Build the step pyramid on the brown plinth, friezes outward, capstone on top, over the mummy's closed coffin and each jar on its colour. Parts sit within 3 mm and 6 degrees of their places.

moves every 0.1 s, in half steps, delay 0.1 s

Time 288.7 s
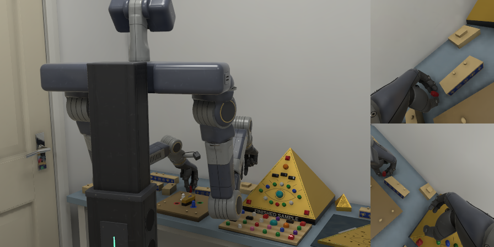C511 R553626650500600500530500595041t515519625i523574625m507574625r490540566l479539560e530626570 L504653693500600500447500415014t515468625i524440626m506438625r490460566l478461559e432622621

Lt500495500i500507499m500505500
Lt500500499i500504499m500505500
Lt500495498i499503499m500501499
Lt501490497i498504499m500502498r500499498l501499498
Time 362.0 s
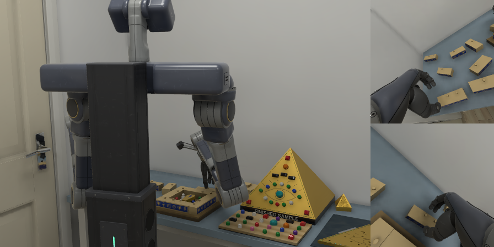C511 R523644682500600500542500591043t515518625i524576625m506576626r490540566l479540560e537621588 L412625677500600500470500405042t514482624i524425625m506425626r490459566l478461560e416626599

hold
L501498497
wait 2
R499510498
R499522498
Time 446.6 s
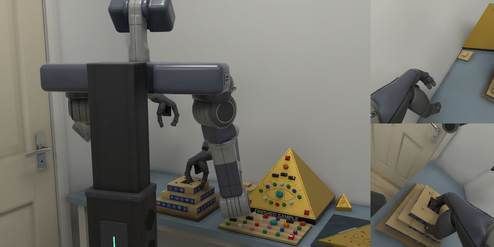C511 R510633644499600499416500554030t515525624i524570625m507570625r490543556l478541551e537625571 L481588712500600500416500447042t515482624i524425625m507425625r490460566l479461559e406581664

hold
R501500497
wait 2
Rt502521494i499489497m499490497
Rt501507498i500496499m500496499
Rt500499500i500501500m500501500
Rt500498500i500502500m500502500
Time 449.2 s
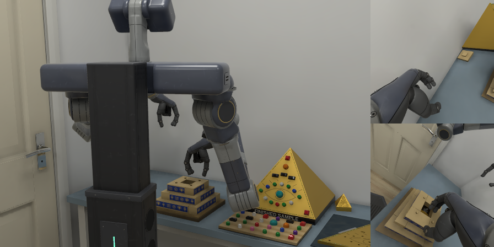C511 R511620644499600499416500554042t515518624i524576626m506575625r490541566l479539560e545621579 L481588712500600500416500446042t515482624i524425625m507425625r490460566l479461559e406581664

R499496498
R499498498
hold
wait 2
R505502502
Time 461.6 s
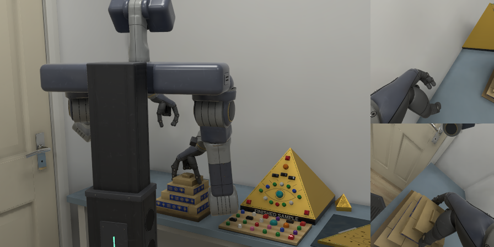C511 R501629647501600500415501553094t515493625i524601626m506601626r490540565l479539559e529625578 L481588712500600500416500447042t515482624i524425625m507425625r490460566l479461559e406581665

R499498498e522496501
Re528496501
Re530496502
Re534494501
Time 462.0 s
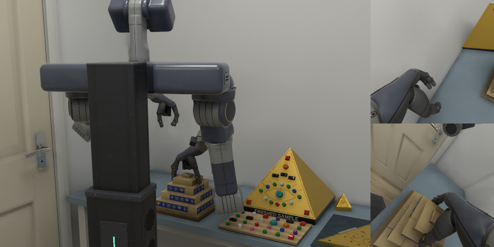C511 R500629647501600500415501553095t515492624i524601626m506601626r490540566l479539559e533625578 L481588712500600500416500446042t515482624i524425625m507425625r490460566l479461559e406581664

Re536492500
Re540490501
Re545488502
Re548486505
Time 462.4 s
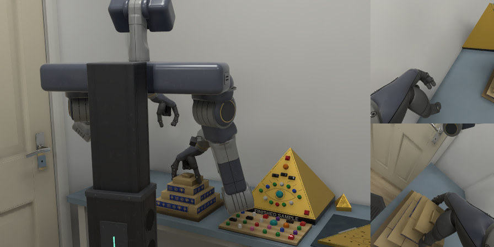C511 R500629647502600500415501553095t515492624i524601626m506601626r490540566l479539559e540623578 L481588712500600500416500446042t515482624i524425625m507425625r490460566l479461559e406581664

Re553482505
Re557476506
Re561470506
Re551474506
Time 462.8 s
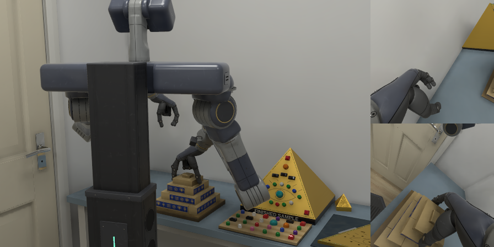C511 R500629647502600500415501553095t515492624i524601626m506601626r490540566l479539559e552619579 L481588712500600500416500446042t515482624i524425625m507425625r490460566l479461559e406581664

hold
hold
R499498498
R499492498
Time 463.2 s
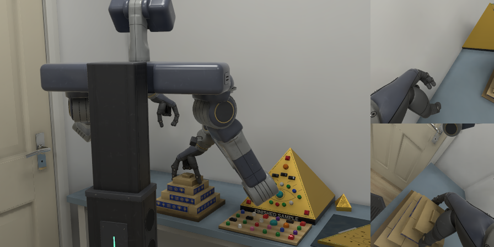C511 R501629647501600500415501553095t515492624i524601626m506601626r490540566l479539559e558616579 L481588712500600500416500447042t515482624i524425625m507425625r490460566l479461559e406581664

R501482497
R503458497
R506432498500502500500
R523410499500506500500
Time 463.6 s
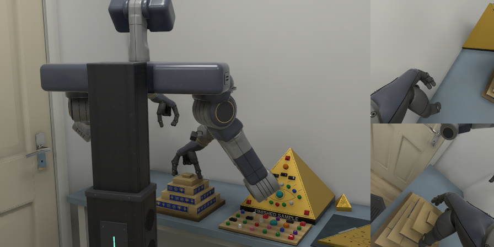C511 R501622647501600500415501553095t515492624i524601626m506601626r490540566l479539559e560614582 L481588712500600500416500447042t515482624i524425625m507425625r490460566l479461559e406581664

R543398496500510500500e548448547
R572400494500518500500e553446526
R599412492500524500500e554450498
R619438491500528500500e560456460
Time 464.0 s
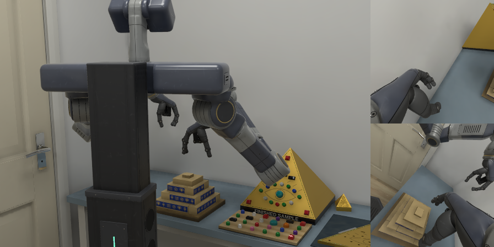C511 R513601647501600500421501562095t515492624i524601626m506601626r490540566l479539559e569604591 L481588712500600500416500447042t515482624i524425625m507425625r490460566l479461559e406581664

R628466490500530500500e554468435
R632486491498532501500e545474421
R633496493498532501500e529484424
R631500493500532500500e513494439
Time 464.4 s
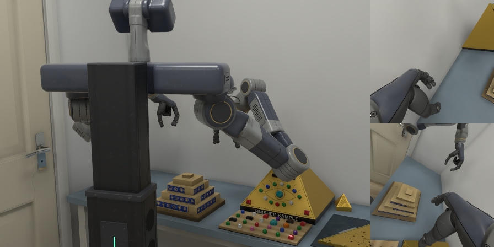C511 R542594645501600499438501578095t515492624i524601626m506601626r490540566l479539559e581596578 L481588712500600500416500447042t515482624i524425625m507425625r490460566l479461559e406581664

R628500492500532500500e507496451
R628500492499532498500e508492461
R630498491501532497500e509488470
R630498491501532497500e511484475
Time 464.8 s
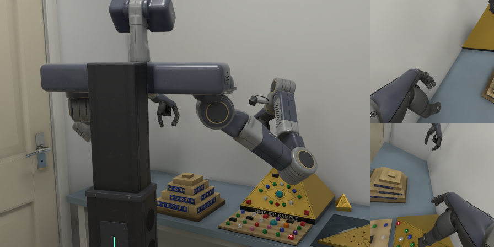C511 R571594644500600499459501591095t515492624i524601626m506601626r490540566l479539559e583595566 L481588712500600500416500446042t515482624i524425625m507425625r490460566l479461559e406581664

R630500491499532498500e511480483
R628508492499532498500e511482488
R629518494500532500500e509486490
R629538494502532499500e504492494
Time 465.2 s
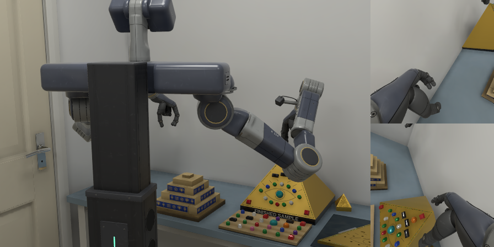C511 R600596642500600499482501598095t515492624i524601626m506601626r490540566l479539559e585591562 L481588712500600500416500446042t515482624i524425625m507425625r490460566l479461559e406581664

R628560492501532497500e498504505
R626578493499532498500
R621588495499530498500
R604590496501526497500
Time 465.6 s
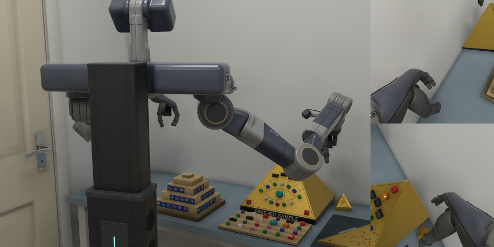C511 R629610641499600499506501600095t515492624i524601626m506601626r490540566l479539559e585591562 L481588712500600500416500446042t515482624i524425625m507425625r490460566l479461559e406581664

R583588497501520497500
R554580496501514497500
R527570499501508496500
R509560501
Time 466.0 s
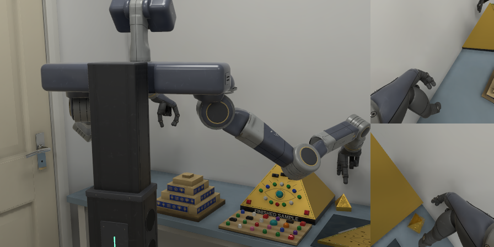C511 R645628640499600500520500598095t515492624i524601626m506601626r490540566l479539559e585592566 L481588712500600500416500447042t515482624i524425625m507425625r490460566l479461559e406581664

R501546502499502498500
R496532501
R496520499
R496510499
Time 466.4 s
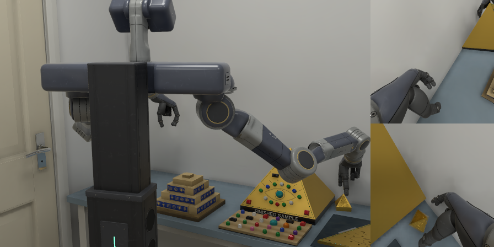C511 R646638640500600499521501598095t515492624i524601626m506601626r490540566l479539559e583595568 L481588712500600500416500447042t515482624i524425625m507425625r490460566l479461559e406581664

R497504499
hold
hold
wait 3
R494496500
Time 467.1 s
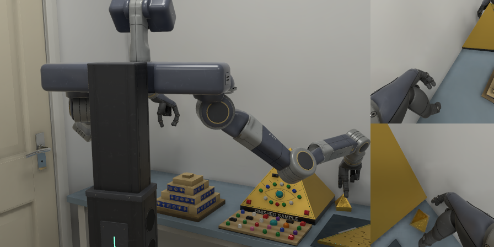C511 R646639640500600499521501598095t515492624i524601626m506601626r490540566l479539559e583595568 L481588712500600500416500447042t515482624i524425625m507425625r490460566l479461559e406581664

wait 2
R497496499
hold
Rt500504500i500498500m500496500
Rt500512500i500490500m500489500
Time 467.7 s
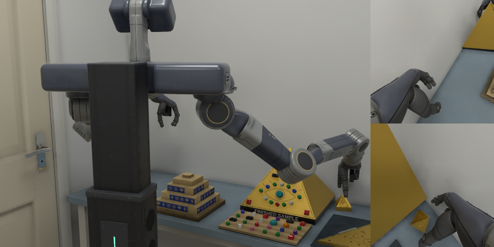C511 R646639640500600499521501598094t515492624i524601626m506601626r490540566l479539559e582595568 L481588712500600500416500446042t515482624i524425625m507425625r490460566l479461559e406581664

Rt500511500i500490500m500489500
Rt500509500i500491499m500490500
Ri500498500m500495500
Ri500497500
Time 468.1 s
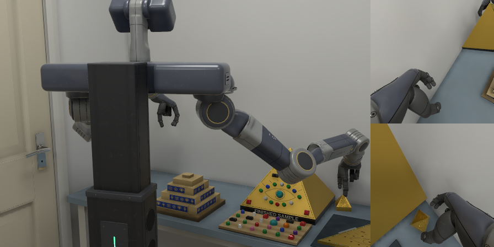C511 R646639640500600499521501598068t515505625i524588626m506588626r490540566l479539559e582595568 L481588712500600500416500447042t515482624i524425625m507425625r490460566l479461559e406581664

Rt500506500m500497500r500500499
Rt500501500i500499500m500499500r500501500
R497500499t500505500i500499500m500497500r500500499
R498506501t500498500m500501500r500500501
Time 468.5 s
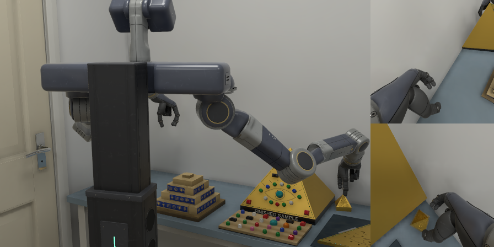C511 R646639640500600499521501598063t515509625i524587626m506586626r490540566l479539559e582595568 L481588712500600500416500447042t515482624i524425625m507425625r490460566l479461559e406581664

R499516503
R499534503
R498548501e496504508
R497550499
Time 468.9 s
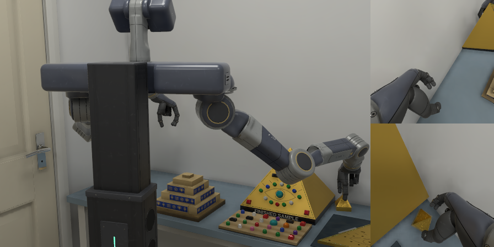C511 R646645641500600499521501598064t515508625i524586626m506586626r490540567l479539559e582596569 L481588712500600500416500446042t515482624i524425625m507425625r490460566l479461559e406581664

R497546499i500501500r500500499
R497532499
R497514499
R497502499
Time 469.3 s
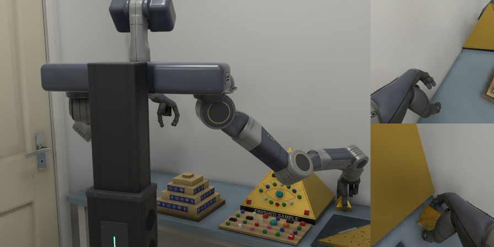C511 R646654641500600499521501598065t515508625i524587626m506586626r490540566l479539559e581597571 L481588712500600500416500446042t515482624i524425625m507425625r490460566l479461559e406581664

hold
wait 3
Rt500507500i500494500m500491500
Rt500510500i500490500m500488500
Rt500510500i500490500m500495500
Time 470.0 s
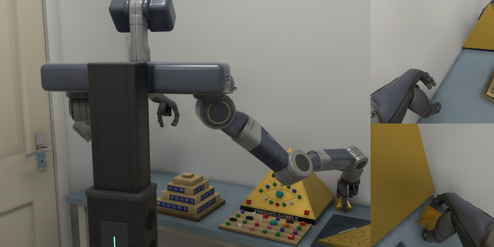C511 R646654641500600499521501598061t515509625i524586626m506584626r490540566l479539559e581597571 L481588712500600500416500447042t515482624i524425625m507425625r490460566l479461559e406581664

Rt500498500i500495500m500499500
Rt500503499i500498499m500496499
Rt501515498i499493499m500490498r500501498l500500498
Rt502527495i499489498m500487497r500500497
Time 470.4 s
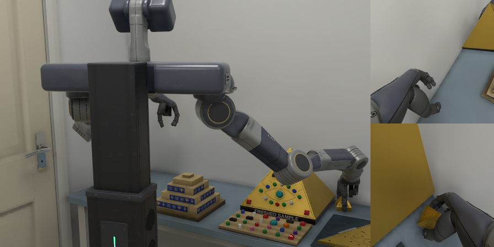C511 R646654641500600499521501598051t515512625i524578626m506578626r490540566l479539559e581597571 L481588712500600500416500446042t515482624i524425625m507425625r490460566l479461559e406581664

R497498499t502529494i499487498m499486496r500500497l501500497
R497494499t502530493i499485497m499484495r500500497
R497488499r500500497l501501498
R499468498r500500497l501501498
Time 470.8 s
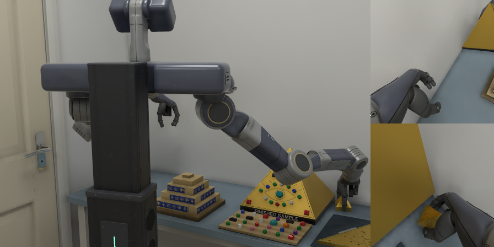C511 R646654641500600499521501598048t515515624i524577625m506577625r490540562l479539556e581597571 L481588712500600500416500446042t515482624i524425625m507425625r490460566l479461559e406581664

R497438499r500500497l500500498
R496412499500498500500t502528494i499486498m500485496l500500498
R491396499t502526494i499487498r500501497l500500498
R478388499500496500500t501525495m500486497l500501498e519476483
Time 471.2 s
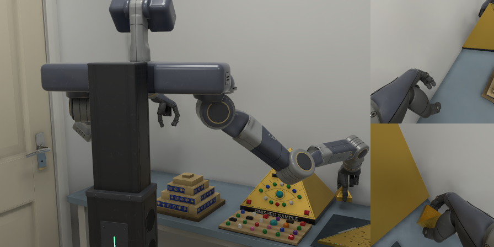C511 R646642641500600499521500598048t515515625i524577625m506577625r490540559l479540553e582596569 L481588712500600500416500447042t515482624i524425625m507425625r490460566l479461559e406581664

R456386502501490502500t501523495i499488498m500487497e514478480
R429386503501482502500t501522496i499489498r499501499l500501499e511484482
R402386504500476500500t501521496m499488497l500501499e506490485
R380390507500472500500i499490499r500502499e506490492
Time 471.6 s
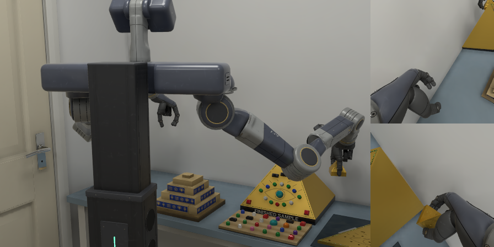C511 R637618641500600500513500599048t515514624i524577625m507577626r490541557l478541551e585592564 L481588712500600500416500447042t515482624i524425625m507425625r490460566l479461559e406581665

R367394507501468502500e509486501
R363414507499466503500t501523496e507490508
R362442509499466503500t501524496i499488498m500487497e501498515
R362468509501466502500r499500500e493510517
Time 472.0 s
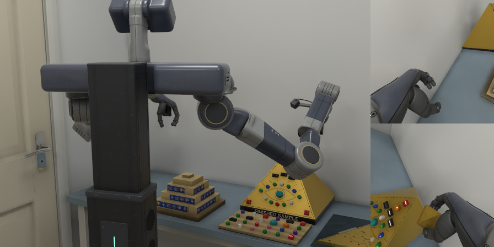C511 R610596643501600500491500600048t515514624i524577626m506577626r490543556l478542551e586590563 L481588712500600500416500446042t515482624i524425625m507425625r490460566l479461559e406581665

R361486507501466502500t501523496i499489498e490518520
R361496507499466503500e488518527
R362500509499466503500e490516531
R362500509501464502500e489512536
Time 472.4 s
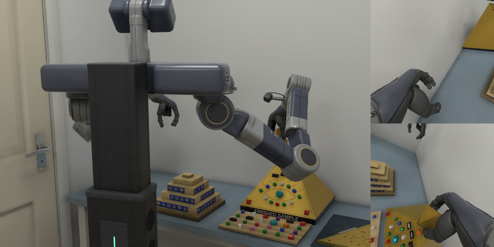C511 R581592645501600500466501594048t515514624i524577625m507576626r490543556l478542551e584593567 L481588712500600500416500447042t515482624i524425625m507425625r490460566l479461559e406581665

R362498509501466502500e490508544
R363504509501466502500e487508549
R363518507501466502500e483514548
R363536507501468502500e474522547
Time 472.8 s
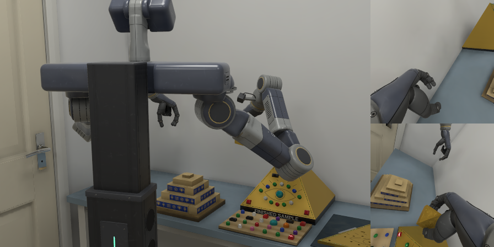C511 R551592647501600500443501582048t515514624i524577625m507576626r490543556l478542551e582595575 L481588712500600500416500446042t515482624i524425625m507425625r490460566l479461559e406581664

R365554506500468500500e464530544
R369564507500468500500e458534538
R375568507501470502500e457532534
R394566505501474502500
